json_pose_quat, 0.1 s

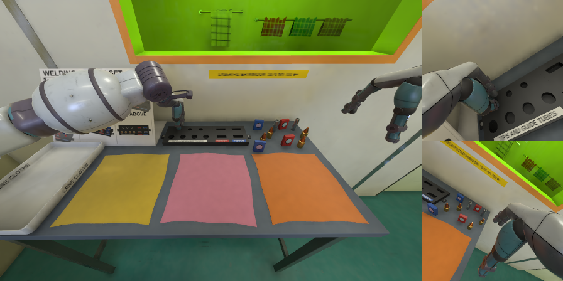R 614 -443 189, 0 0 -100, 100 0 0, 119, tips 21 -14 152, 30 130 154, 6 130 155. L 805 144 49, 1 0 -100, -100 -1 -1, 11, tips 22 -41 153, 31 -71 155, 5 -73 154. Base. Head 0 40. Camera 273 0 401, 77 0 -64, 0 -100 0
{"right": {"position": [0.614, -0.443, 0.189], "rotation": [0.000, 0.707, 0.707, 0.000], "gripper": 0.119, "thumb": [0.021, -0.014, 0.152], "index": [0.030, 0.130, 0.154], "middle": [0.006, 0.130, 0.155]}, "left": {"position": [0.805, 0.144, 0.049], "rotation": [0.003, -0.710, 0.704, -0.002], "gripper": 0.011, "thumb": [0.022, -0.041, 0.153], "index": [0.031, -0.071, 0.155], "middle": [0.005, -0.073, 0.154]}, "base": [0.000, 0.000, 0.000], "head": [0.002, 0.700]}

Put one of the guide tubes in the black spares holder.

{"left": {"gripper": 0.021, "thumb": [0.022, -0.035, 0.153], "index": [0.031, -0.079, 0.155], "middle": [0.005, -0.080, 0.154]}}
